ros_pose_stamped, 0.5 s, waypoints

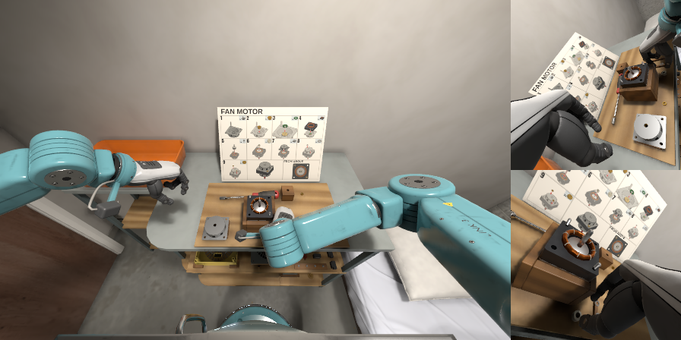R 363 -72 60, 0 0 -100, 92 -38 0, 15, tips 15 26 124, 15 67 125, 7 44 74. L 398 207 202, 0 0 -100, -77 64 0, 12, tips 15 -27 125, 15 -66 126, 6 -43 74. Base. Head 0 47. Camera 143 0 575, 68 0 -73, 0 -100 0
right_pose: {position: {x: 0.3628, y: -0.0723, z: 0.0601}, orientation: {x: -0.831, y: -0.556, z: -0.001, w: 0.000}}
right_gripper: {position: 0.0147}
right_thumb: {thumb_x: 0.0149, thumb_y: 0.0260, thumb_z: 0.1244}
right_index: {index_x: 0.0155, index_y: 0.0675, index_z: 0.1254}
right_middle: {middle_x: 0.0066, middle_y: 0.0440, middle_z: 0.0742}
left_pose: {position: {x: 0.3984, y: 0.2070, z: 0.2024}, orientation: {x: 0.424, y: -0.906, z: 0.001, w: 0.002}}
left_gripper: {position: 0.0125}
left_thumb: {thumb_x: 0.0155, thumb_y: -0.0272, thumb_z: 0.1247}
left_index: {index_x: 0.0154, index_y: -0.0660, index_z: 0.1256}
left_middle: {middle_x: 0.0063, middle_y: -0.0433, middle_z: 0.0742}
base: {forward: 0.0000, left: 0.0000, turn_left: 0.000}
head: {pan: 0.000, tilt: 0.823}

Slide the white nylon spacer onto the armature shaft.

right_pose: {position: {x: 0.3620, y: -0.0735, z: 0.0242}, orientation: {x: -0.830, y: -0.557, z: -0.001, w: 0.001}}
right_gripper: {position: 0.0142}
right_thumb: {thumb_x: 0.0153, thumb_y: 0.0267, thumb_z: 0.1244}
right_index: {index_x: 0.0155, index_y: 0.0670, index_z: 0.1253}
right_middle: {middle_x: 0.0066, middle_y: 0.0441, middle_z: 0.0742}
left_pose: {position: {x: 0.3983, y: 0.2070, z: 0.2023}, orientation: {x: 0.424, y: -0.906, z: 0.001, w: 0.002}}
left_gripper: {position: 0.0128}
left_thumb: {thumb_x: 0.0154, thumb_y: -0.0269, thumb_z: 0.1248}
left_index: {index_x: 0.0153, index_y: -0.0658, index_z: 0.1255}
left_middle: {middle_x: 0.0062, middle_y: -0.0434, middle_z: 0.0738}
head: {pan: 0.002, tilt: 0.824}
